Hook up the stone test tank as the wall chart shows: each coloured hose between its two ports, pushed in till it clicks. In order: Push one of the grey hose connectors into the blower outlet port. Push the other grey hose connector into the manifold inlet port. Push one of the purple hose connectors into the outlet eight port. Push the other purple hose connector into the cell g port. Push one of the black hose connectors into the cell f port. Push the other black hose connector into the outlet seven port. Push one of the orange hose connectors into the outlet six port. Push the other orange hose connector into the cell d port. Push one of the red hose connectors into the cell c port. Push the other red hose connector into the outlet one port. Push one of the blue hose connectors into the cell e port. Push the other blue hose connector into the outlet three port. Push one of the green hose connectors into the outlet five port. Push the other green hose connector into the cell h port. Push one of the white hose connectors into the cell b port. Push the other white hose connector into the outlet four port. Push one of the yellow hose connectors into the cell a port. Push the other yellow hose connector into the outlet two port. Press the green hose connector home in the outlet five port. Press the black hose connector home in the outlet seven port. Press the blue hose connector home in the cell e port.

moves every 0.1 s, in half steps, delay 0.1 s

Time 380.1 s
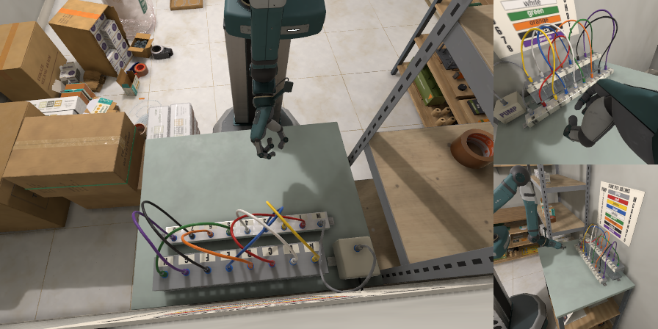C564 R517672342559564450428512432007t518531606i518563608m506544574e506549388

hold
hold
hold
hold
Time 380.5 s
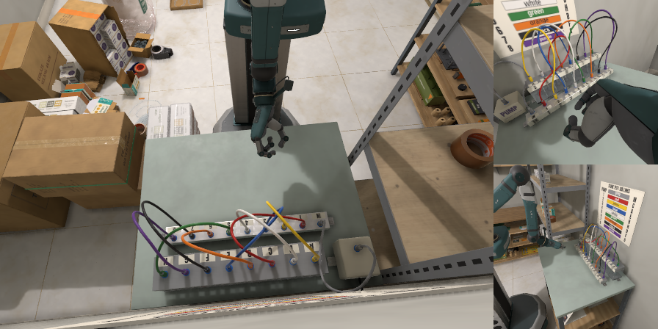C564 R517672342559564450428513432007t518531606i518563608m506544574e506549388

Rt500499501i500501502
Rt500493509i498509511
Rt501477517i497525517
Rt498465515i497534513
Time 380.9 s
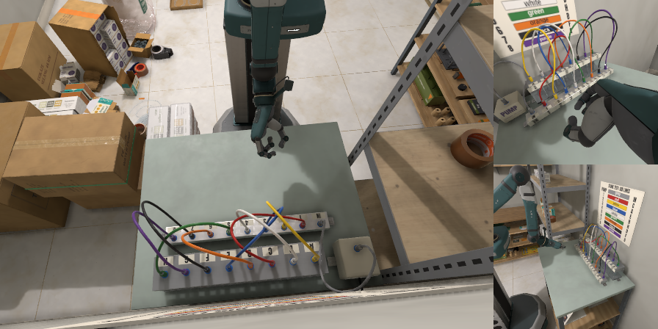C564 R517672342559564450428513432015t518527612i516569616m506544574e506549388

Rt500466507i500528504
Rt498478500i501517498
Rt498490498
Rt498496499
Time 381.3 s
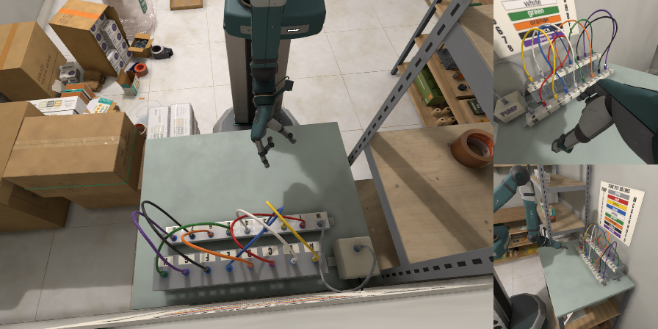C564 R517672342559564450428513432069t517490623i515603624m506544574e506549388

hold
Rt500504501i500497501
R488506489498504499500t500518502i500481502
R473514472493510498500
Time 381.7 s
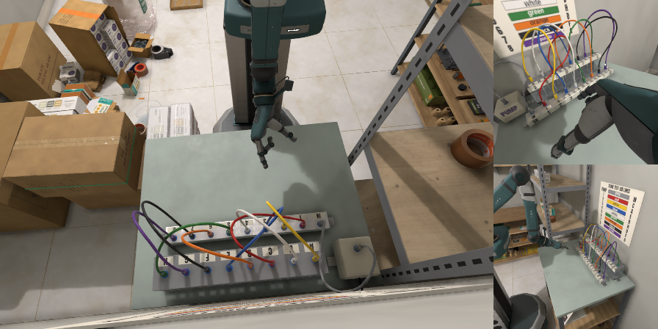C564 R516673341558563449428512432063t515494624i515599625m506544574e505550388

R462518463491512496500t500513500i500486500
R460518462489512497500t500510500i500489500
R460518462489512497500t500512500i500488500
R460518462488512495500t500513500i500488500
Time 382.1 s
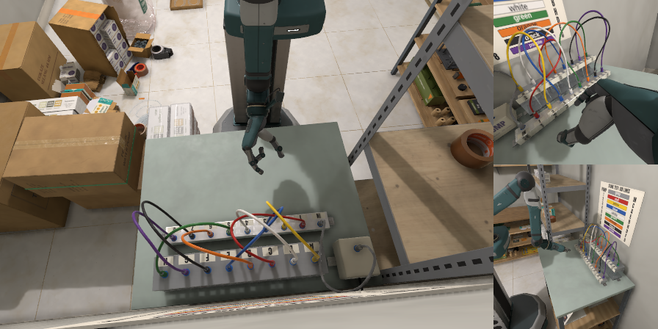C564 R509676334556558441423510437039t515509625i515582625m506544574e502556383

R459518460488512495500t500510500i500488500
R460518462489510497500t500509500i500488500
R460518462487510498500t500509500i500495500
R460518462487510498500t500509500i500495500
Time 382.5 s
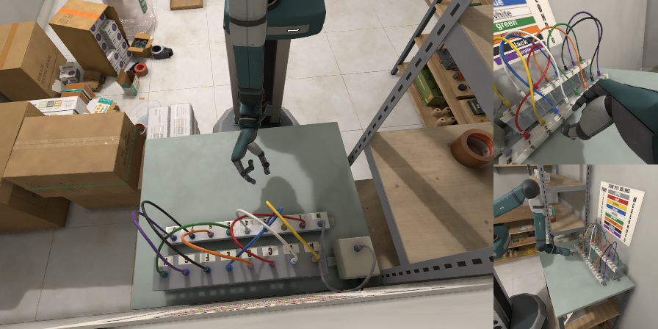C564 R501679325552552432418507443019t515522625i515567626m506544574e497564379

R460518462489510497500t500507498i501491498m500500499
R460518462489510499500t500500499i500498500m500500501
R460518462489508499500t500507498i500493498m501500500
R460520462489508497500t500498501i499503501m500500501
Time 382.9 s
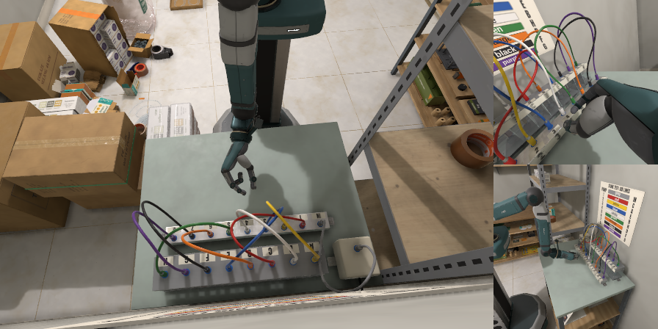C564 R492684316548544424414503448008t515529623i516561625m506543574e491574375

R459520460489508497500t500503500i500496499m500500499
R461518459487508498500t500498501i500504501m499500500
R462516457489506499500t500500501
R464516454494506500500m500500501
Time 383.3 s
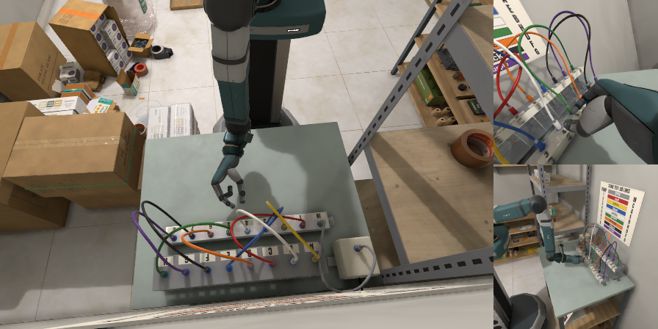C564 R485687308545537418412501452007t515530624i516561625m506544574e488581373

R468514449496504499500
R474514445
R482510453500502500500i499500500
R492508467
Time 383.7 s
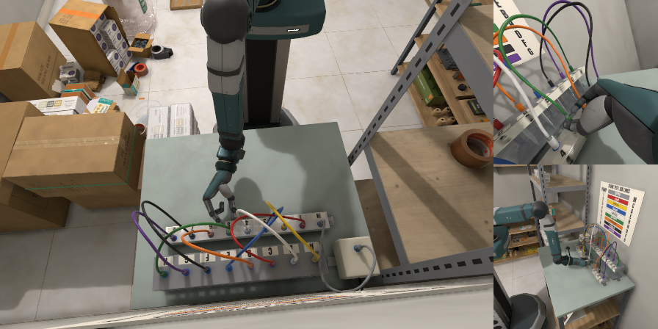C564 R479690296543534416411500455009t515530625i516564625m506544575e486588372

R501506475500498500500
R506508477
R506508484
hold
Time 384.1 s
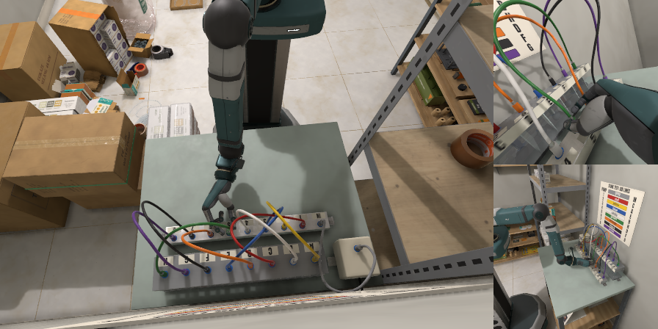C564 R480692291543534417411500454009t515530625i515563625m506544575e486591371

hold
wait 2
Rt500507499i501495500
hold
Ri501495500
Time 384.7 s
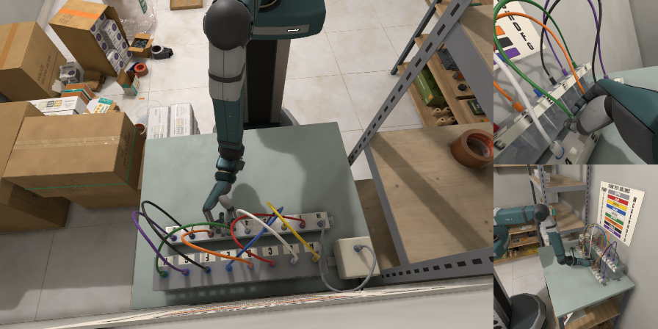C564 R480692290544534417411500454005t515533625i516561626m506544575e486592371

Rt500504500i500495500
Rt500499500i500495500
Ri500495500
Rt500502499i501497499m500500499
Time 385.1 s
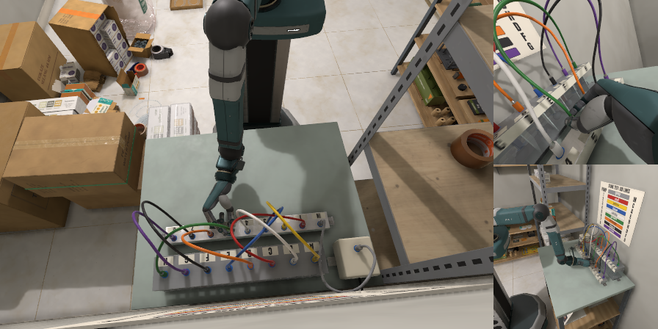C564 R480692290544534417411500454000t515535625i516556626m506544575e486592371

Rt500509498i501493497m500500498
Rt500511498i501492497m500500497
Rt500510497m500500497
Rt501510497i502491497m500500497
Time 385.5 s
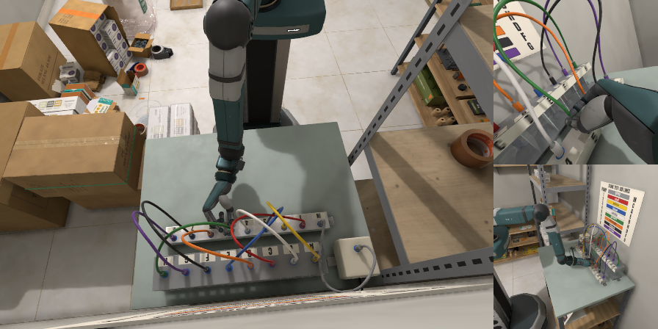C564 R480692290544534417411500454000t515537624i516555626m506544572e486592371

Ri502490497m500500497
Rt501510497i502490496m500500497
Rt500511497i501489496m500500497
Rm500500497
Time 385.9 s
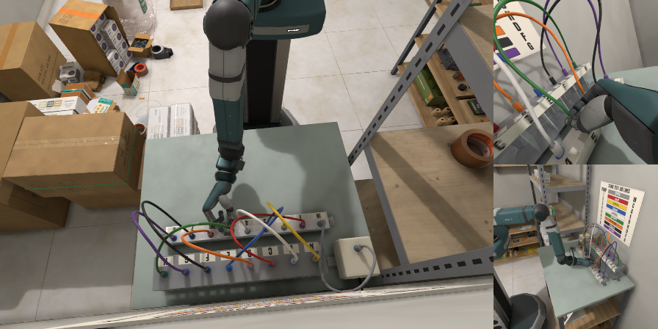C564 R480692290544534417411500454000t516537624i516555626m506544568e486592371

R500502500t501512496m500500497
R501506502i502488496m500500497
R501508504t501513496i502487495m500500497
R501512502t501515495i503485494
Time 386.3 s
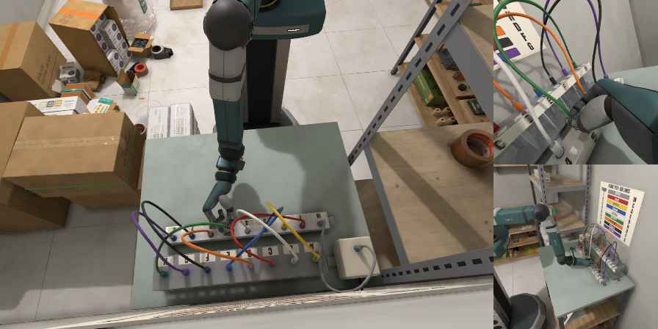C564 R480692290544534417411500454000t516537624i516555626m506544565e486592371

R501514502t501517494i503484493m500501498
R501516502t501518493i503482492
Rt501519493i503481492
hold
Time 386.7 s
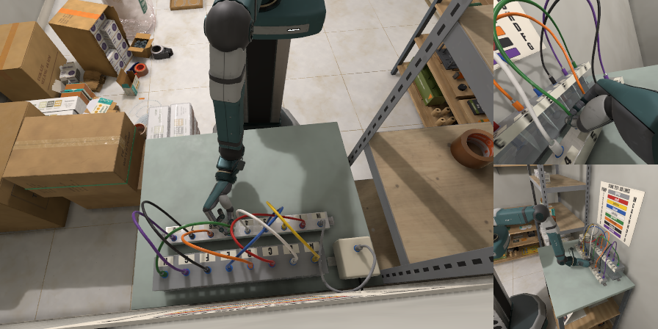C564 R480693291544533416411499454000t516537624i516555625m506545563e486593371

R501516502
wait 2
R501510502t500518493i503482492
R501506502t500511496i502490496m500499503
R500502500t499500499i500501499m500499504
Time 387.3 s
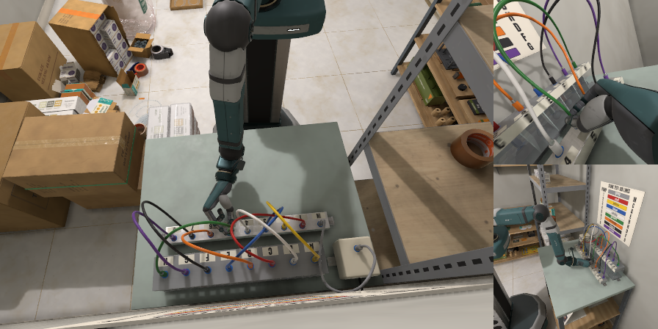C564 R480692291544533416411500454000t516537624i516555626m506545563e486593371

R500500500t499494500i499507500m500499510
R500498500t499493500i499508500
Rt499493500i499507500
Rt499497500i499503500m500500502
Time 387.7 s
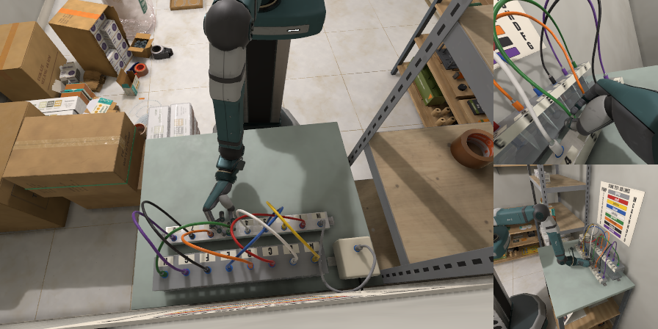C564 R480692291544534417411500454007t515531624i515563625m506544573e487592371

Rt499500500m500500501
Rt500501500i500499500m500500501
hold
R499498502t500499500i500501500
R492494515t500499500i500501500
R488490531500504500500
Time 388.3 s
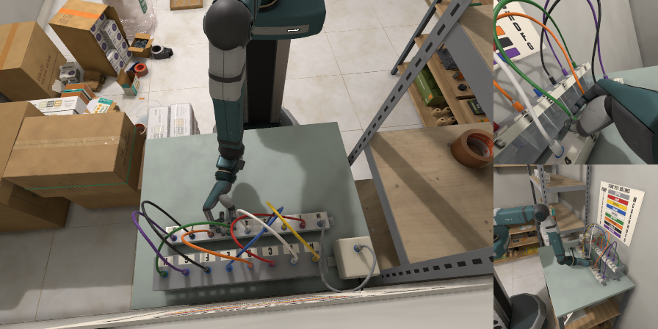C564 R480692291543534417411500454008t515530624i515563625m506544574e486592371

R496486545500502500500
R504486555
R496488564500504500500
R480492566500506500500
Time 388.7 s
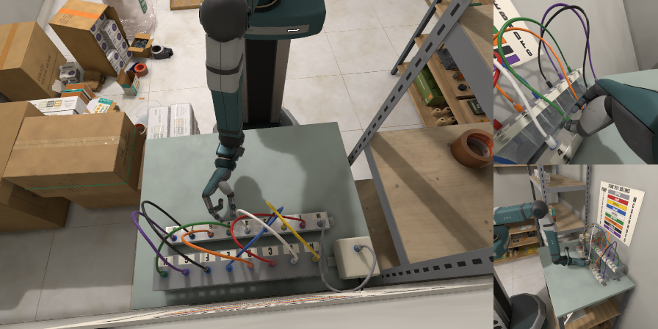C564 R479689301542535416410500455009t515530624i515564625m506544574e485587372

R452494551500512500500
R429498529500514500500
R424500491498514501500
R429502456500510500500
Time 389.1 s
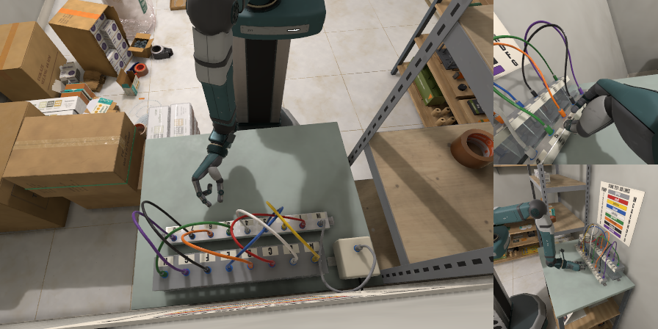C564 R465688309533534412407500464009t515530624i515564625m506544574e477585375

R441504442500508500500
R453504445
R460506447500504500500
R467510451
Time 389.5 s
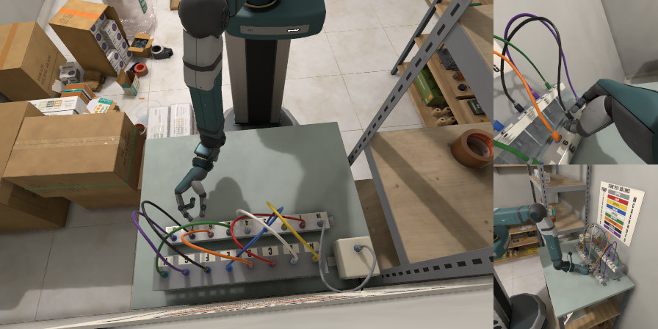C564 R456689298530534411405500468009t515530624i515564625m506544574e474588375

R480510460
R492508471
R502506477500498500500
R504508478
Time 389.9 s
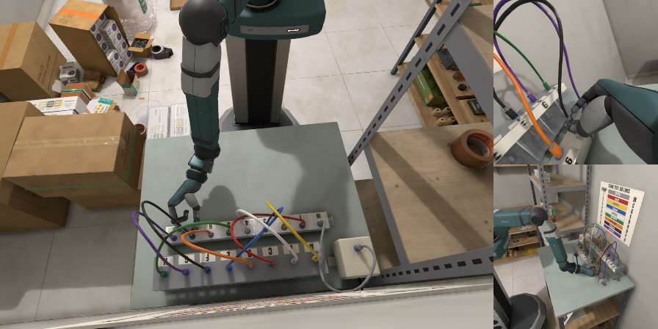C564 R453691290530534411405500468009t515530624i515564625m506544574e474592374

R502506487
R501502496
hold
hold
Rt500504500i500496500
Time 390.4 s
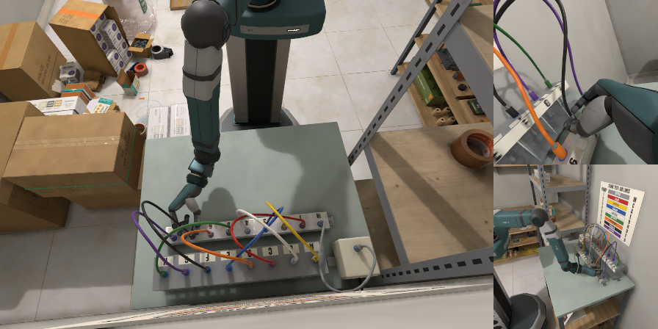C564 R453692288531534411406500467009t515530624i515564625m506544574e474594374

hold
Rt500504500i500495500
Rt500504500i500495500
Ri500495500
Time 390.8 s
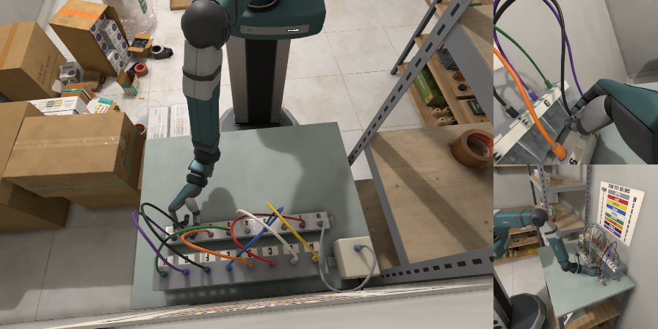C564 R453692288531534411406500467003t515534624i516559625m506544574e474594374

Rt500503500i501495500
Rt500499500
Rt501504499i501495498m500500499
Rt501510497i502489496m500500497
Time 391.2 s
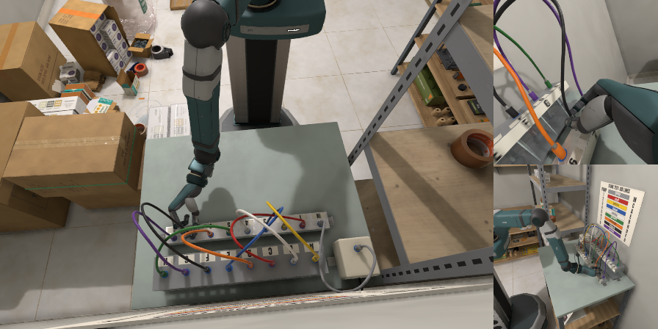C564 R453692288531534411406500467000t515535624i516556626m506544574e474594374

Rt501512497i502489496
Rm500500497
Rt500508498i501491497m500500497
Rm500500497
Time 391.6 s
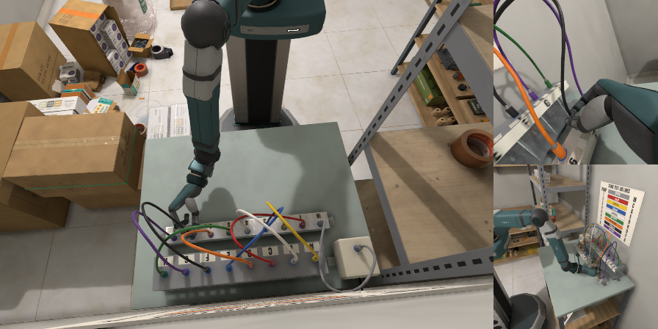C564 R453692288531534411406500467000t516537624i517555626m506544571e474594374

Rm500500497
Rm500500497
R500502500
R500508500m500500497
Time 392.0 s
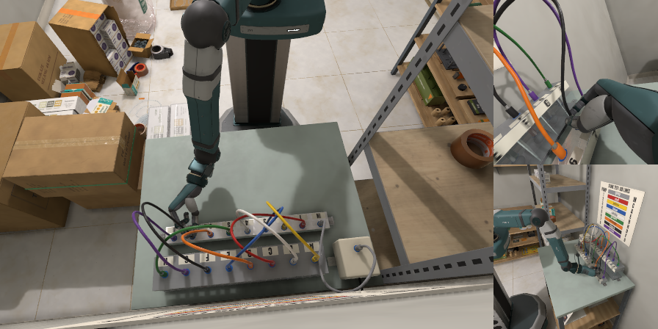C564 R453692288531534411406500467000t515537624i516555626m506544567e474594374

R501512502
R501514502t501510497i502489496m500500497
R501514502t500512496i502487495m500501498
R501516502t500514495i502485494
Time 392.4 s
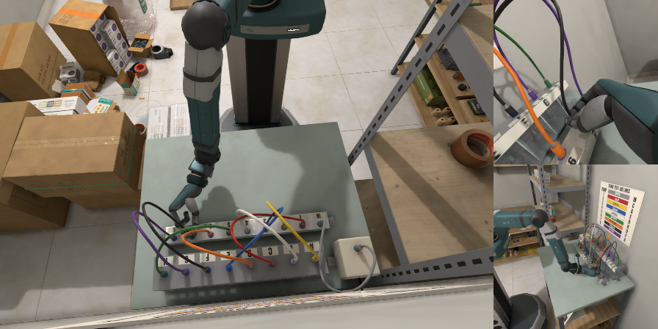C564 R453693288531533411405500467000t517537624i517555626m506544564e474595374

Rt500516494i502484493
Rt500517494i503482493
Rt500518493i503481492
hold
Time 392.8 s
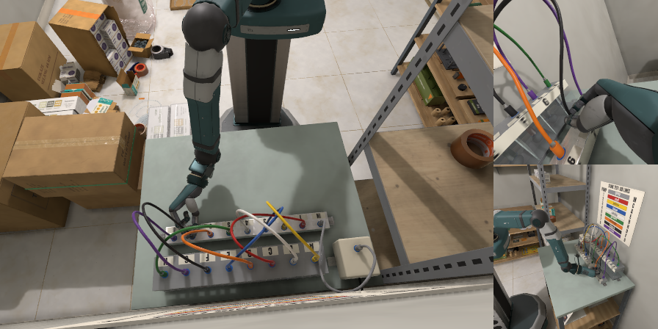C564 R453693288531533411405500467000t519537624i521554626m506545563e474596374

hold
R500504500t496516494i495484492
R500502500t496507497i493494496m500499505
R500500500t495497500i493504499m500498508
R500502500t497493501i496508500m500500506
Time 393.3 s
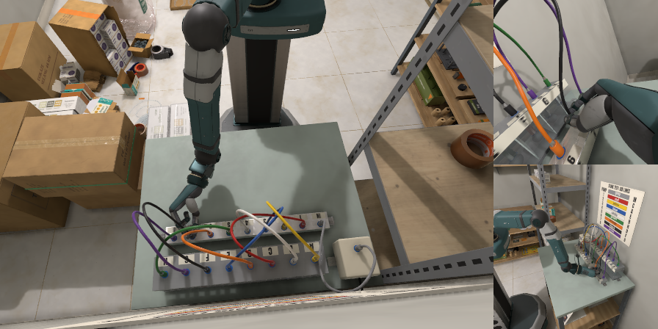C564 R453693288531534411406500467000t518538624i519555626m506545564e474596374

Rt497493501i498508500m500500506
R498502501t497494500i498507500m500500505
R500498500t499498500i499502500m500499503
Rm500500501
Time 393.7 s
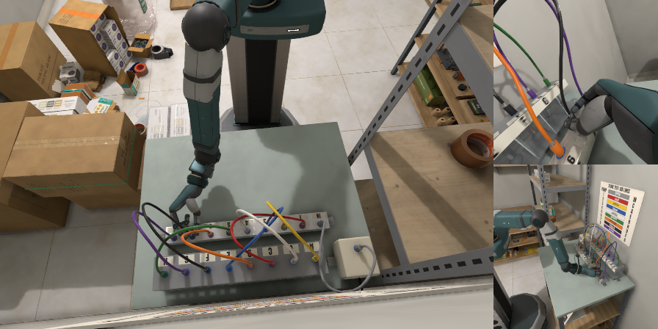C564 R453693288531534411405500467009t515530624i515564625m507543574e474596374

Rt500501500i500499500
Ri500499500
R501500504
R503494518
R508486535
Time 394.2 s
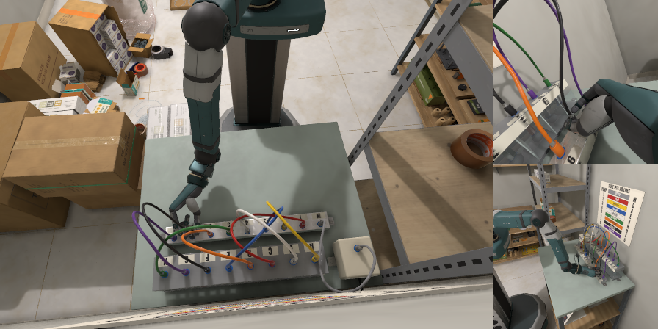C564 R453693288531534411406500467008t515531624i515563625m507543574e474595374

R519482551
R528480559502498499500
R526472567506500498500
R516464577510502497500
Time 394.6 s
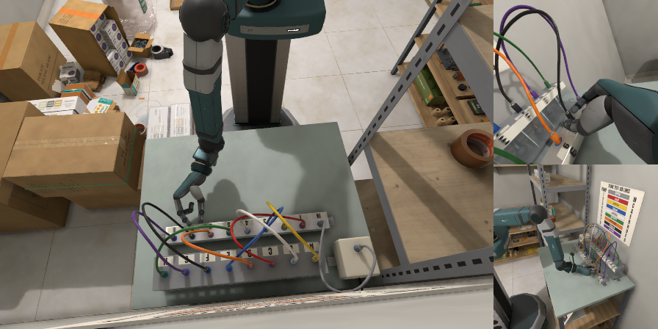C564 R457689300531535412406501467008t515531624i515563625m507543574e475585375

R509458581511504495500
R507456581513504494500
R505458582513504494500
R503458582513506494500
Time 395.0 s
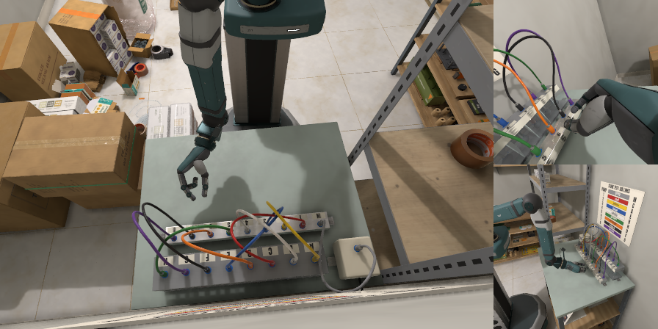C564 R459682315530541414405506470008t515531624i515563625m507543574e474574379

R503458582511506495500
R503460576512506497500
R503474547508504498500
R503490516
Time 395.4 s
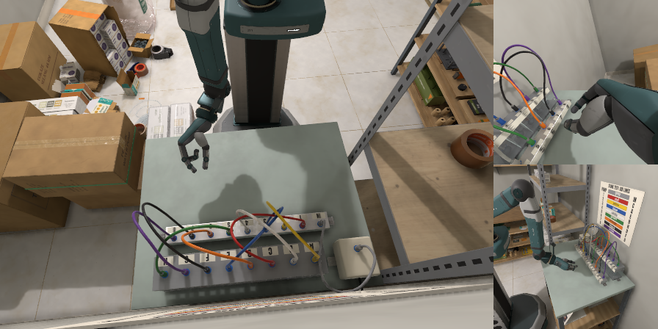C564 R459672334527548416404512476008t515531624i515563625m507543574e473558388

hold
hold
hold
hold
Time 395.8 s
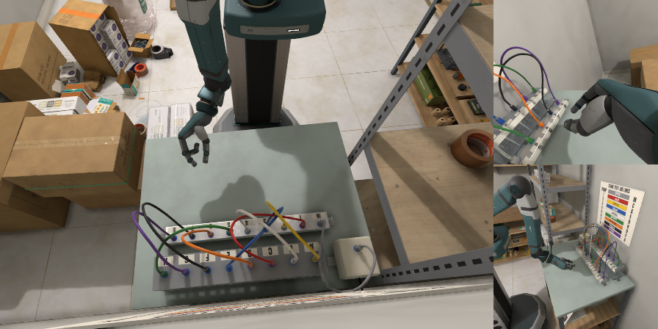C564 R460672335527548417404512476008t515531624i515563625m507543574e474557388

hold
R535496477494490502500t501505500i501495500
R568492455490482503500
R584492446488478503500t500505500i500495500
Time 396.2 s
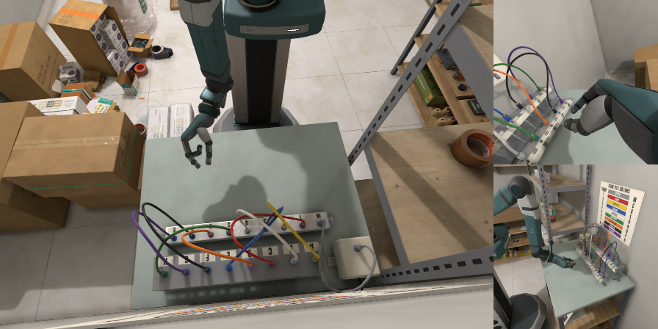C564 R467671330532546417405510469003t515534624i516560625m507543574e478559386

R586492446487478504500t500503499i500496499
R584490444487478504500t501515495i502485495m500500498
R586490444487480504500t501505499i501495499m499500500
R583492440486480502500t501512496i502489496m500500498
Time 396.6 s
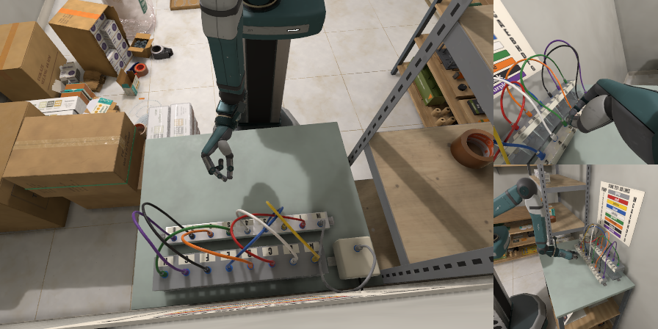C564 R485669318544539419411504454000t516541623i517552624m506544573e488562381

R573494437488482501500t499495501i499504501m500500501
R549496432492488500500t500499500i500501500m501500500
R524498426t500497501i500503501m500500502
R505500424500498500500t500499501i500502501
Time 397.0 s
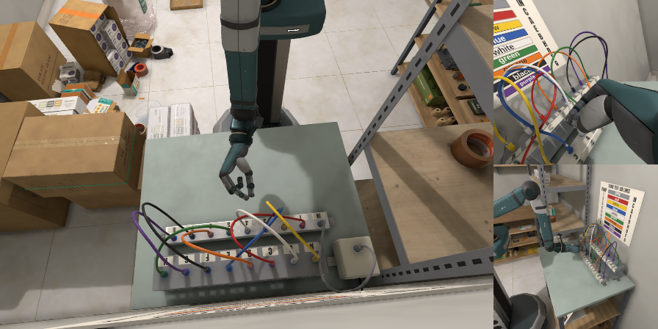C564 R495668306550534421416500446000t515539623i517554624m507543573e494565378

R496500422
R492500421500500500500
R488502424
R481502426500502500500
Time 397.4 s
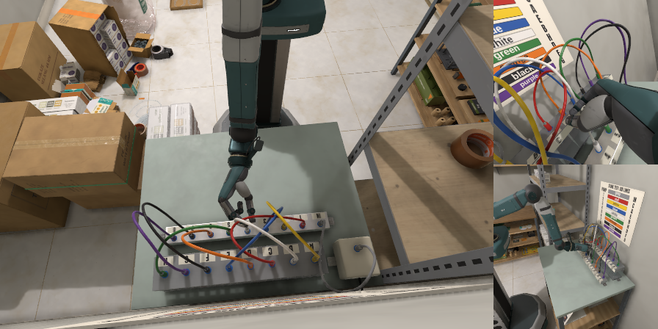C564 R495668287551534421416500446000t515538624i516556625m506543575e495571376

R472506433
R460508443500506500500
R451508452500506500500i499500500
R446510457500508500500
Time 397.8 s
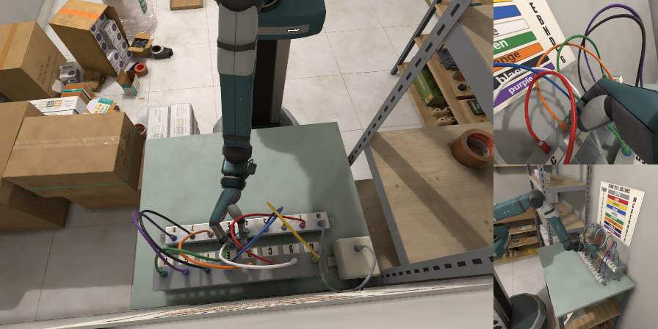C564 R489669275549534420415500448000t515538624i516555625m506543575e493576374

R448510463500508500500
R464508477
Ri499502501
hold
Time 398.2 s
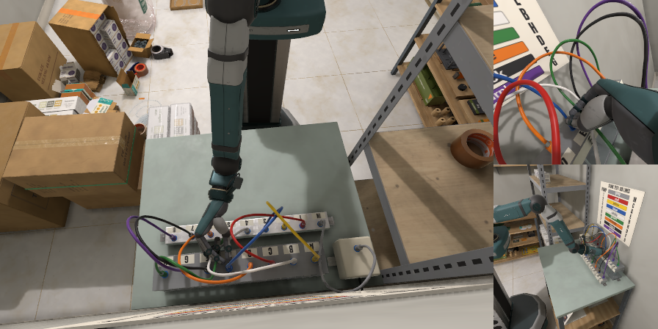C564 R481671269546534418413500451000t515538624i516555625m506543575e489581373

hold
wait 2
Rt500497500i499504499
Rt500492500i499510499
Ri498512499
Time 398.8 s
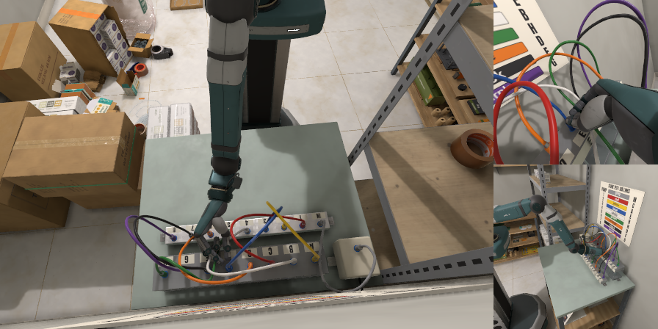C564 R480671269546534418413500452000t515537624i516556626m506543575e489581373

Ri498511499
R501500498i499507500
R502502493
R505504488500498500500
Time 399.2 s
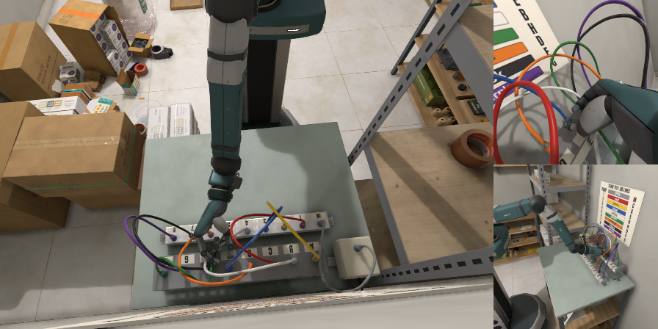C564 R480671269546534418413500451009t515530624i515566624m506544575e489582373

R510506483i499503501
R513508480i499502501
R510508485501498502500
R506504492i500500501
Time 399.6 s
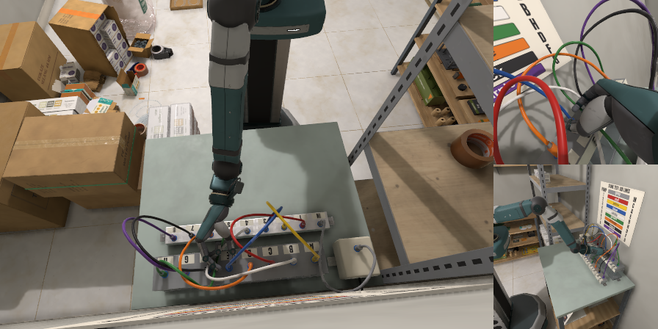C564 R482672266547534418413500451010t515530624i515567625m506544575e490584372

R502500499500500500500
Ri500499501
Ri500499500
Rt500504500i500494500
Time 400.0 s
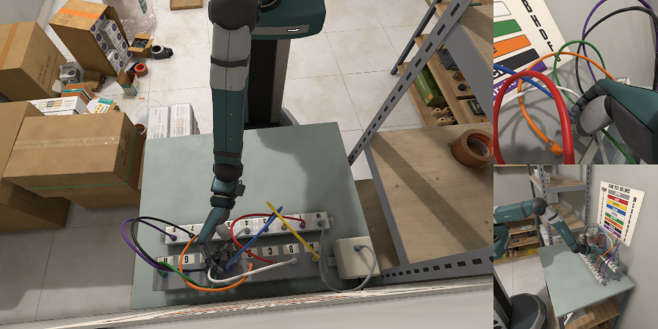C564 R483672265547534418413500450010t515530624i515566626m506543574e490585372

Ri501493500
Rt500504500i501493500
Rt500504500i501493499
Rt500504500i501493499
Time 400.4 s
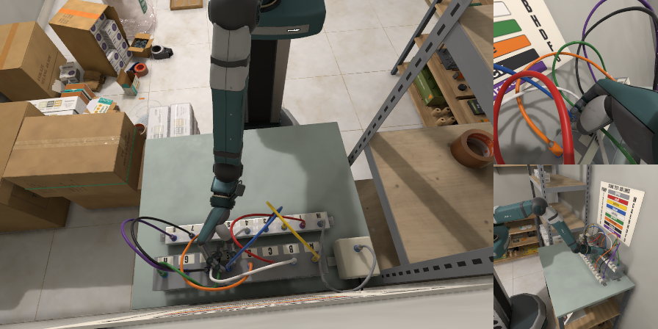C564 R483672265547534418413500450003t515534624i516559626m506543574e490585372

Rt500504500i501494500
Rt500501500i500499500
Rt500509498i501491497m500500499
R501502498t501517494i503482493m500500497
